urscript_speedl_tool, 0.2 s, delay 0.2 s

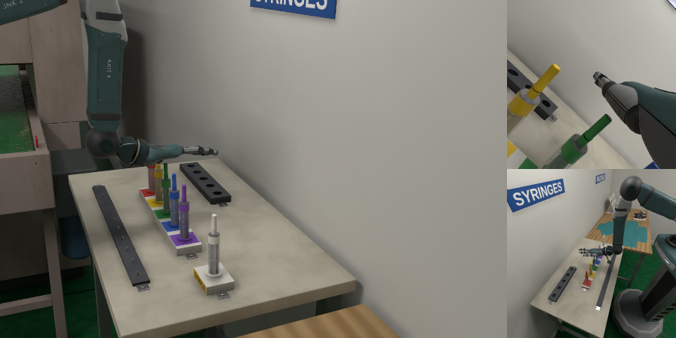R -163 487 1229, 41 88 23, 77 -47 43, 28, tips 56 104 74, 27 140 101, 4 153 102. Base. Camera 597, 1 34 94, 100 -3 0

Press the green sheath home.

speedl(in_tool([0.018, -0.025, 0.050, 0.00, 0.00, 0.00]), a=5)
rq_move(180)
set_thumb([0.000, 0.000, 0.000])
set_index([0.000, 0.000, 0.000])
set_middle([0.000, 0.000, 0.000])
set_base([0.000, 0.000, 0.00])
